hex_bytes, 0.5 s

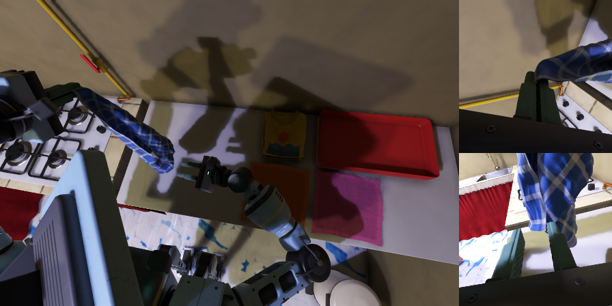R -236 680 203, -96 15 23, 23 0 97, 29. L -360 323 276, 13 58 81, -9 82 -57, 2. Base. Camera 898, -10 93 35, 99 11 0

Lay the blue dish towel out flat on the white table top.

7B88C48EDBD97C3777BCD800800800800800800F91800800800
